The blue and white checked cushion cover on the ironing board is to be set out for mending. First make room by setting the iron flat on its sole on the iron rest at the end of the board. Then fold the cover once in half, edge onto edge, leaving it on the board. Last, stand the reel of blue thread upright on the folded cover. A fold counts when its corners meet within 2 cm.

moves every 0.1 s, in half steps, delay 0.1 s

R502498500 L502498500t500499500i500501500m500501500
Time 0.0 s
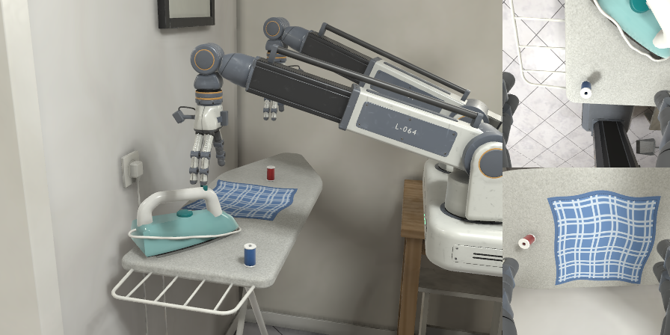C516 R518574662501600500473500404126t500425646i512574647m488574647e540522654 L478585548501600500528499596126t500575645i512426647m488426647e501532544

L499500504500496500500t500497501i500502501m500502501
L494502513500488502500t500493503i500506502m500506502
L489504520500482502500t500498500i500501500m500501500
L487504522502480502500t500492502i500506502m500506502
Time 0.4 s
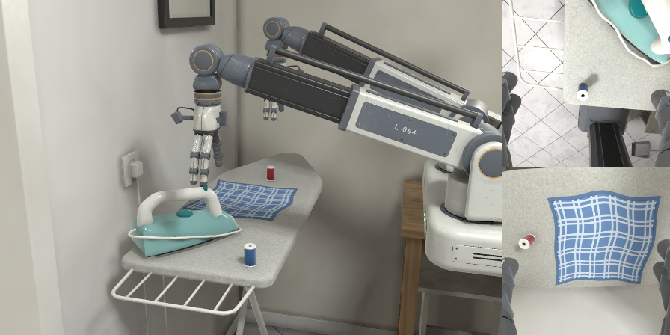C516 R518574662501600500473500404126t500425646i512574647m488574647e540522654 L476586551500600500521500598124t500570647i512430648m488430648e500532546

L485504524502480502500t500500498i500501499m500501499
L487506524500480502500t500499499i500502499m500502499
L487506524500480502500t500500498i500501498m500501498
L487506522502480502500t500497499i500502499m500502499
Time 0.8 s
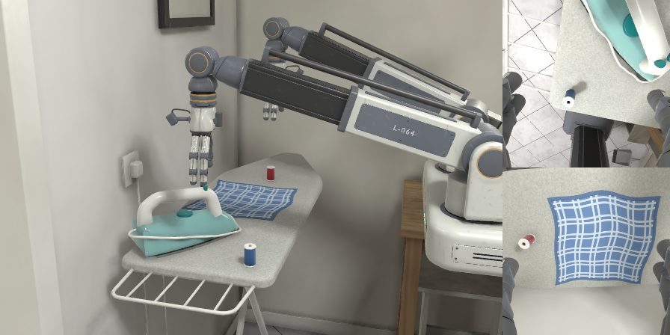C516 R518574662501600500473500404126t500425646i512574647m488574647e540522654 L473588556499600501506499600119t500568646i512432647m488432647e497534550

L487504522502480502500i500504500m500504500
L487504522500480502500t500496500i500505500m500505500
L487504522500480502500t500497500i500505500m500505500
L487506522502480502500t500496500i500504500m500504500
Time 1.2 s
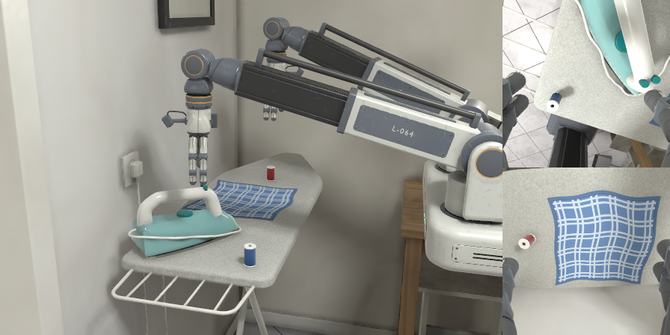C516 R518574662501600500473500404126t500425646i512574647m488574647e540522654 L469590561498600501491499600109t500564646i512438647m488438647e494535554

L487506522502480502500t500498500i500504500m500504500
L487504522500480502500t500497500i500504500m500504500
L487504524500480502500t500493500i500505500m500505500
L487506524502480502500t500496500i500505500m500505500
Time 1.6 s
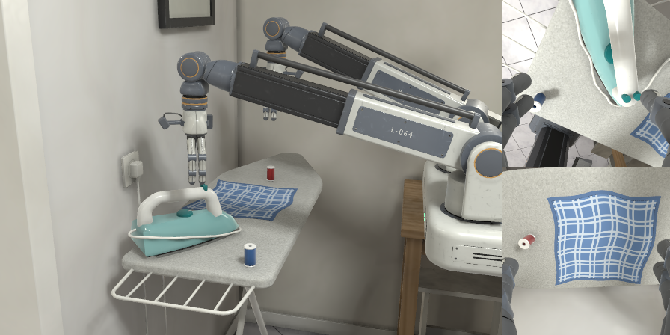C516 R518574662501600500473500404126t500425646i512574647m488574647e540522654 L466591566497600501476498597100t500559646i512442647m488442647e492536558

L487506522502480502500t500492500i500505500m500505500
L487504522500480502500t500498500i500505500m500505500
L487504522500480502500t500493500i500505500m500505500
L487504522500480502500t500499500i500505500m500505500
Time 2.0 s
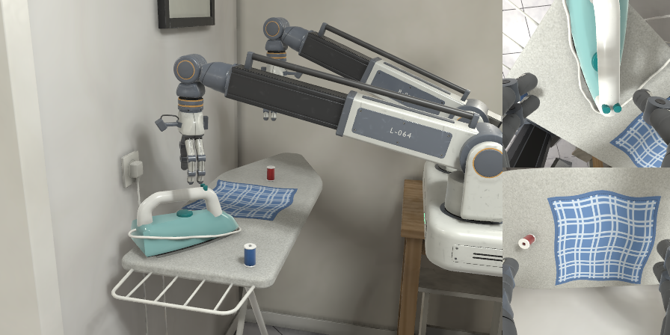C516 R518574662501600500473500404126t500425646i512574647m488574647e540522654 L463593570496600501462497592088t500554646i512448647m488448647e489537562

L489504520502480502500t500498500i500505500m500505500
L489504520502482500500t500499500i500504500m500504500
L492504513500488500500t500497500i500503500m500503500
L497500506t500496500
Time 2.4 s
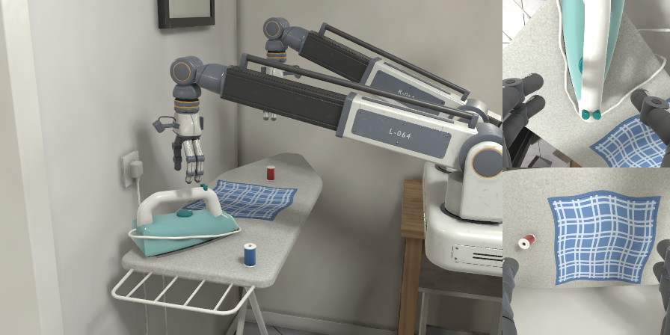C516 R518574662501600500473500404126t500425646i512574647m488574647e540522654 L460594574495600502451496587082t500552646i512453647m488453647e487538565

Lt500498500
Lt500496500i500504500m500504500
Lt500498500i500501500m500501500
Lt500496500i500503500m500503500
L504496497t500500499i500499500m500499500
L506494497t500501500
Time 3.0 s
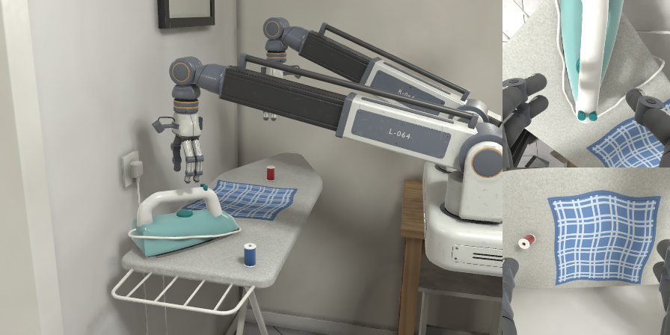C516 R518574662501600500473500404126t500425646i512574647m488574647e540522654 L460595575495600501451497587074t500547646i512455647m488455647e486539566

Lt500501500
hold
Li500499500m500499500
hold
L502500500i500501500m500501500
L500510500t500496500i500504500m500504500
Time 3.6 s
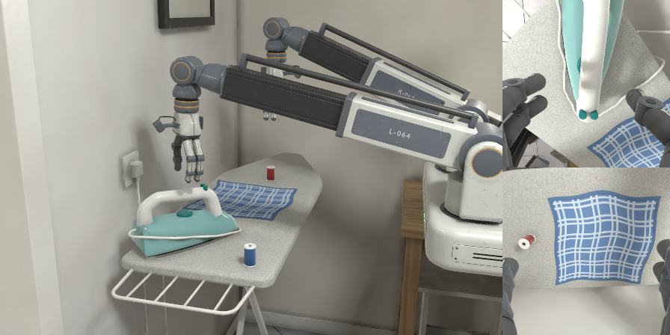C516 R518574662501600500473500404126t500425646i512574647m488574647e540522654 L460594575495600501451497587076t500547646i512454647m488454647e486538566

L496522499
L494528499t500495500i500504500m500504500
L494530499500500498500t500488499i500509499m500509499
L496530499t500498500i500502500m500502500
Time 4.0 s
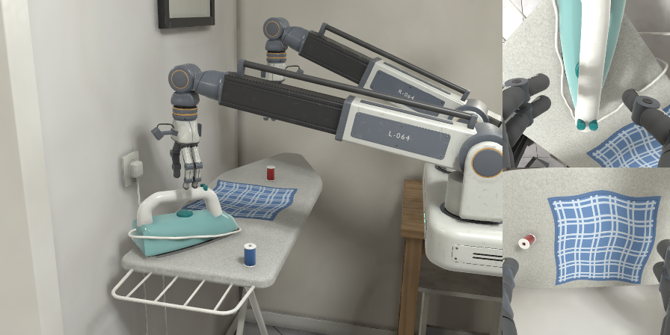C516 R518574662501600500473500404126t500425646i512574647m488574647e540522654 L459600575496600501451497587064t500541645i512460646m488460646e485544566

L496530499t500492499i500507499m500507499
L498532498t500500501i500500501m500500501
L500536500t500494500i500504500m500504500
L500540500t500499500
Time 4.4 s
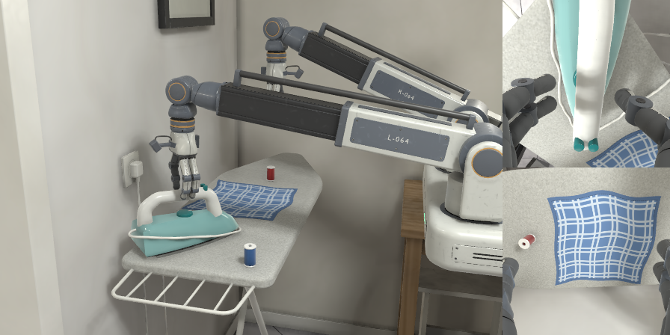C516 R518574662501600500473500404126t500425646i512574647m488574647e540522654 L458608575496600501451497587055t500536646i512464647m488464647e484550566

L500538500t500495499i500504499m500504499
L500534500t500499500i500503500m500503500
L502526500t500495500i500503500m500503500
L502514500t500490498i500507499m500507499
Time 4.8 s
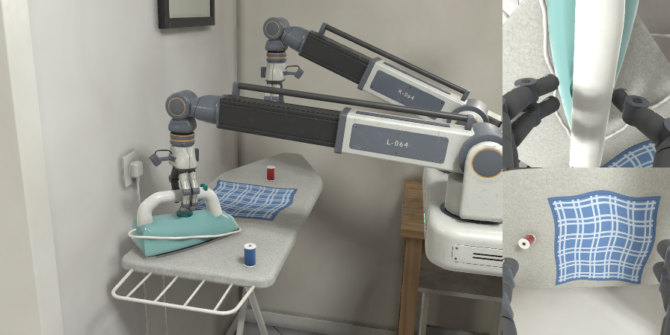C516 R518574662501600500473500404126t500425646i512574647m488574647e540522654 L457616575496600501451497587048t500532645i512467646m488467646e484557566

Lt500501500i500501500m500501500
hold
Lt500498501i500503501m500503501
Lt500496501
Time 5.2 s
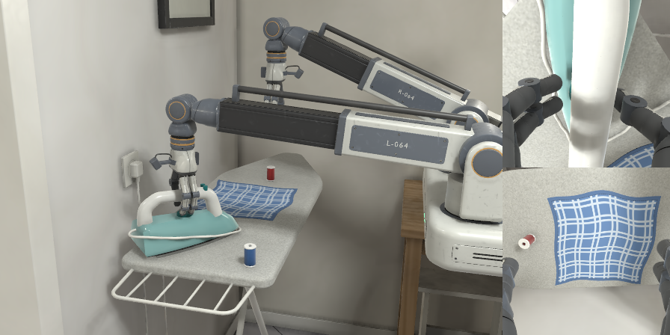C516 R518574662501600500473500404126t500425646i512574647m488574647e540522654 L457617575496600501451497587044t500531645i512470646m488470646e484557566

hold
Lt500495500i500505500m500505500
Lt500495500i500505500m500505500
Lt500495500i500505500m500505500
